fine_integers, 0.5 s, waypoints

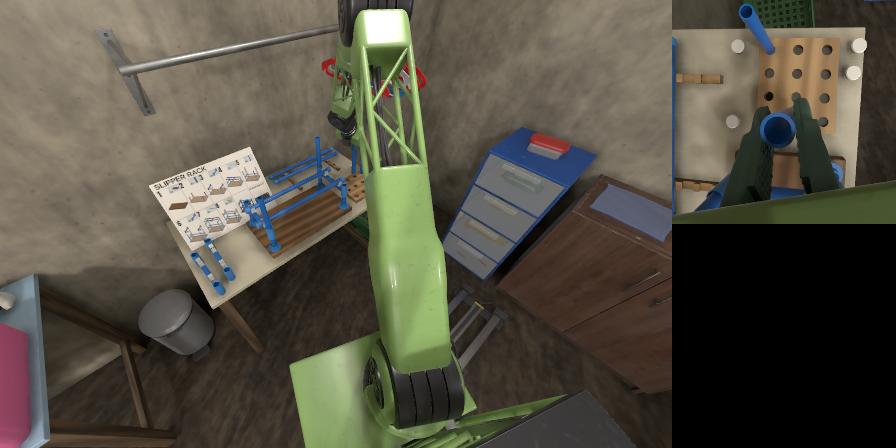R 945 -248 245, 28 -38 -88, -80 -59 0, 18. Base. Camera 14 169 890, 62 -22 -75, -33 -95 0
94531,-24767,24499,25406,-12826,6477,1824,0,0,0

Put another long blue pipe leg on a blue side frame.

85853,-18927,29737,25407,-12859,6373,42,-7,21,0
